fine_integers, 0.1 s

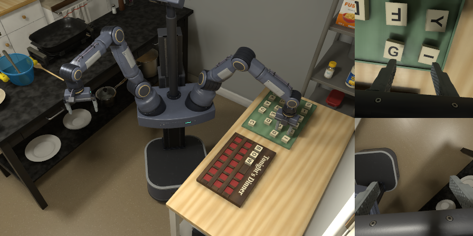R 311 -465 299, 0 0 -100, 0 -100 0, 110. L 382 539 80, 1 0 -100, 65 76 0, 54. Base. Camera 1422 -132 1338, -69 7 -72, 12 99 -2
31136,-46457,29890,-31397,-3,22,11000,38172,53917,7998,10846,29400,29,5394,0,0,0

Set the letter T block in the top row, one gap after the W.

31136,-46479,29874,-31403,-2,18,11000,34848,58855,7927,10665,29512,80,5394,-1,-1,3
